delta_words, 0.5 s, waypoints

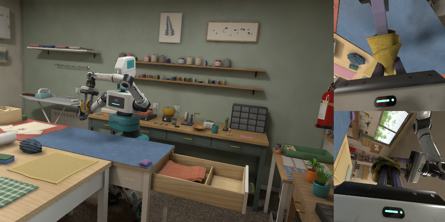R -598 318 1801, 47 -36 -81, -2 -92 39, 12. L -578 339 1765, 0 94 -33, 88 16 45, 28. Base. Camera 724, 1 17 98, 100 -8 0

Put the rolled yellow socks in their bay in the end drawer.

R right 1 up 1 near 1 tipaway 0 open 1 L right 5 up 3 near 10 cw 1 close 6 B500500500
